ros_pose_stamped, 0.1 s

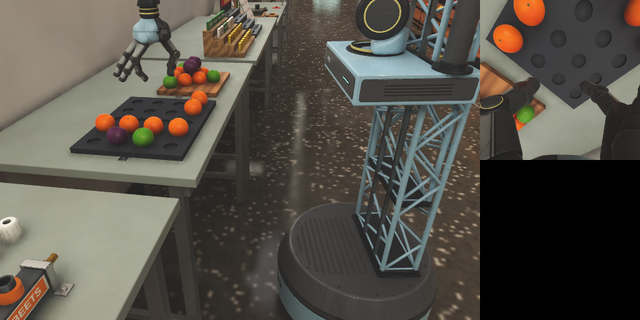R 728 -129 959, 0 0 -100, 85 53 0, 67, tips 0 -46 176, 30 124 157, 0 44 178, -30 124 157. Camera 448 1068 1318, 1 -86 -51, -100 0 -2
pose: {position: {x: 0.7285, y: -0.1286, z: 0.9593}, orientation: {x: 0.482, y: 0.876, z: -0.001, w: 0.001}}
gripper: {position: 0.0671}
thumb: {thumb_x: 0.0000, thumb_y: -0.0462, thumb_z: 0.1760}
index: {index_x: 0.0303, index_y: 0.1243, index_z: 0.1571}
middle: {middle_x: 0.0000, middle_y: 0.0442, middle_z: 0.1780}
ring: {ring_x: -0.0303, ring_y: 0.1241, ring_z: 0.1569}

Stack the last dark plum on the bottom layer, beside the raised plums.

pose: {position: {x: 0.7461, y: -0.0674, z: 0.9571}, orientation: {x: 0.467, y: 0.884, z: -0.001, w: 0.001}}
gripper: {position: 0.0677}
thumb: {thumb_x: 0.0000, thumb_y: -0.0474, thumb_z: 0.1761}
index: {index_x: 0.0303, index_y: 0.1244, index_z: 0.1570}
middle: {middle_x: 0.0000, middle_y: 0.0440, middle_z: 0.1781}
ring: {ring_x: -0.0303, ring_y: 0.1244, ring_z: 0.1567}
